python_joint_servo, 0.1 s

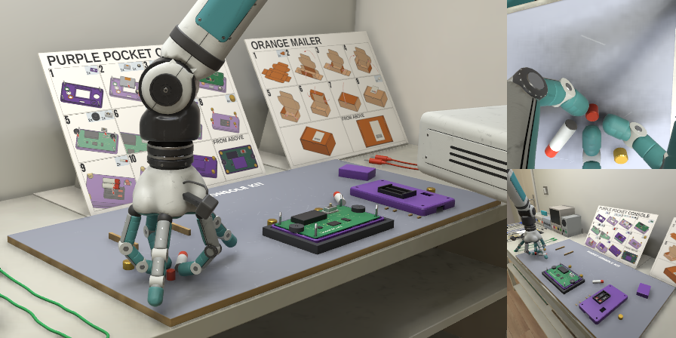R joints -62 45 98 0 37 21, 321 485 22, 0 0 -100, 76 65 -1, 21, tips 0 -18 132, 112 -36 129, 11 15 133, -11 15 133, -113 -37 129. Torso joints 709. Base. Camera -617 859 424, 86 -45 -25, -46 -89 2
arm.servo_j([-1.076, 0.789, 1.718, 0.002, 0.638, 0.363])
arm.gripper.move(0.021)
arm.move_thumb(0.000, -0.018, 0.132)
arm.move_index(0.112, -0.036, 0.129)
arm.move_middle(0.011, 0.015, 0.133)
arm.move_ring(-0.011, 0.015, 0.133)
arm.move_little(-0.113, -0.037, 0.129)
torso.move(0.709)
base.move(0.000, 0.000, 0.000)

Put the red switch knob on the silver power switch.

arm.servo_j([-1.075, 0.805, 1.714, 0.002, 0.623, 0.362])
arm.move_thumb(0.000, -0.018, 0.133)
arm.move_index(0.112, -0.037, 0.129)
arm.move_little(-0.112, -0.037, 0.130)
